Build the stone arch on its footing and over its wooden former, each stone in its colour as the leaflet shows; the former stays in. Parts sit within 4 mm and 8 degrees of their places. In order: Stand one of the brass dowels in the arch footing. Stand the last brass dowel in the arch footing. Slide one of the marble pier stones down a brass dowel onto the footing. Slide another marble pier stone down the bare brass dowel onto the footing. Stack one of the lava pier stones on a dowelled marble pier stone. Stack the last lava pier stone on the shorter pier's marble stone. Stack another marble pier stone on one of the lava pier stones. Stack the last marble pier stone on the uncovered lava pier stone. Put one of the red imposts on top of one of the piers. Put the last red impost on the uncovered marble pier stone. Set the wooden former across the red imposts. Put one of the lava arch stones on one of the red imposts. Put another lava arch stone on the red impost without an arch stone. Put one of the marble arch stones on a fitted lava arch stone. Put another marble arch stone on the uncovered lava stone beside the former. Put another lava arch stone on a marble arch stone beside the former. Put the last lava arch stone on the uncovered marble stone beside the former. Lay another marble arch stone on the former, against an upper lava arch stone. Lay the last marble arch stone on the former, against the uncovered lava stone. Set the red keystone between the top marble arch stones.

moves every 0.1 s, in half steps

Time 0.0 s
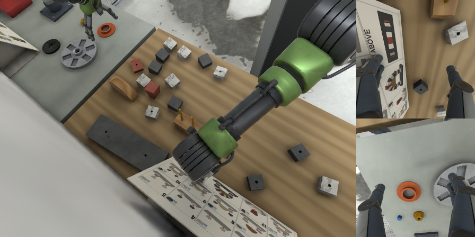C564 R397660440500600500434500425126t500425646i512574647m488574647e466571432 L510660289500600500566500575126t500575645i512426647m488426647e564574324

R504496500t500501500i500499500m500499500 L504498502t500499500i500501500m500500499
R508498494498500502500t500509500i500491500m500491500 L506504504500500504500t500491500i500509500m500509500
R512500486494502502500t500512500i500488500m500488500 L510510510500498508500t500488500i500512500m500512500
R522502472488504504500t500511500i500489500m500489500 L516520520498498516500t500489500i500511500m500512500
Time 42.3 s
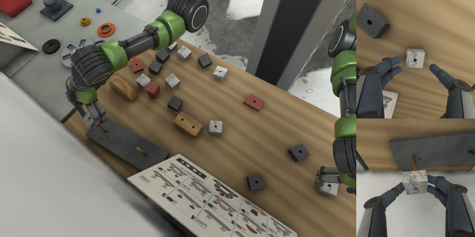C564 R411647321480591464586499449038t500473644i512528646m488528646e496614394 L594668269500600500592500460057t500538646i512463647m488463646e608623357

R502510502
R502512502
hold
R502504502
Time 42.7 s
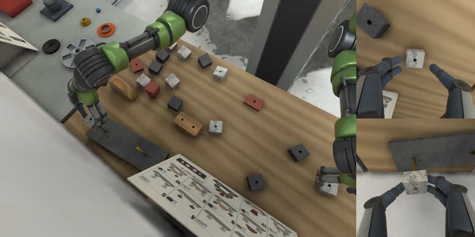C564 R411649321480591464586499449038t500473644i512528646m488528646e496615394 L594668269500600500592500460057t500538646i512463647m488463646e608623357

hold
hold
hold
R502522502
R500548502
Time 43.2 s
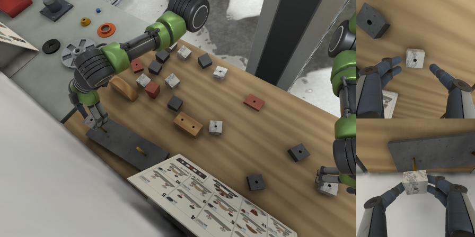C564 R411651321480591464586499449038t500473644i512528646m488528646e496615394 L594668269500600500592500460057t500538646i512463647m488463646e608623357

R500570502
R500578502
R502580504
R502578504
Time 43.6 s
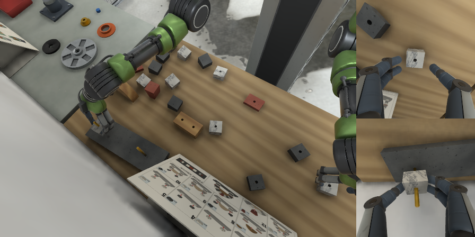C564 R411664321480591464586499449038t500473644i512528646m488528646e497615395 L594668269500600500592500460057t500538646i512463647m488463646e608623357

R502558502498498502500
R502536502
hold
R502504502500500500500t500516496i500486497m500486497
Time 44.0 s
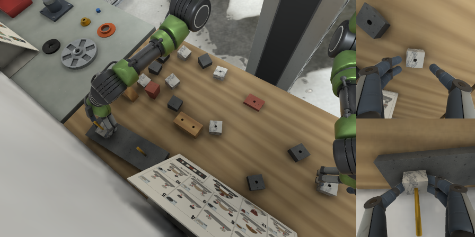C564 R411671321480591463587499450038t500473644i512528646m488528646e497616396 L594668269500600500592500460057t500538646i512463647m488463646e608623357

Rt500505499i500495499m500495499
Rt500499500i500501500m500501500
Rt500498500i500502500m500502500
Rt500497500i500503500m500503500
Rt500496500i500504500m500504500
Rt500492500i500507500m500506500
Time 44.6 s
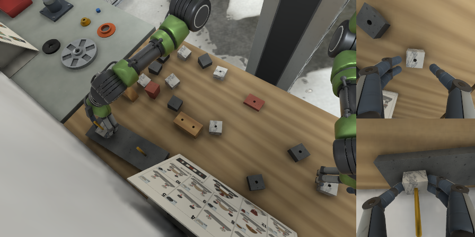C564 R411671321480591463587499450045t500469645i512531647m488531646e497615395 L594668269500600500592500460057t500538646i512463647m488463646e608623357

Rt500494500m500506500
hold
Rt500498501
hold
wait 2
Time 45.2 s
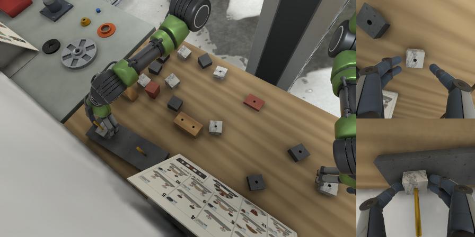C564 R411671321480591463587499450058t500462646i512537646m488537646e497615395 L594668269500600500592500460057t500538646i512463647m488463646e608623357

hold
L500518502
L498534504
L498546504
L498544504t500496500i500504500m500504500
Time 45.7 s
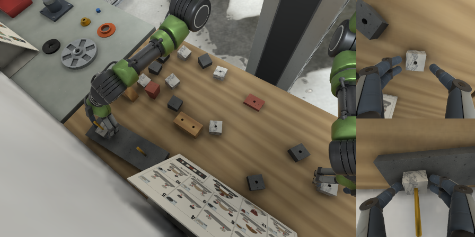C564 R411671321480591463587499450058t500462646i512537646m488537646e497615396 L594672269500600500592500460057t500538646i512463647m488463646e608623357

L500536502t500488500i500512500m500512500
L500528502t500488500i500512500m500512500
Lt500496499i500503499m500503500
Lt500490497i500507498m500506498
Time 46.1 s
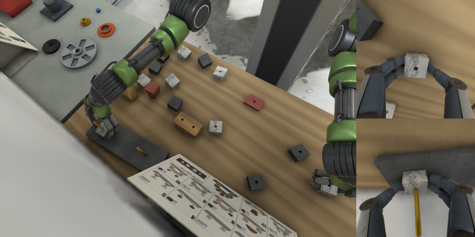C564 R411671321480591463587499450058t500462646i512537646m488537646e497615395 L593677269500600500592500460041t500530646i512472647m488472647e608623357

Lt500482494i500513496m500513497
Lt500478492i500517495m500517495
Lt500479493
Lt500478493i500518495m500517495
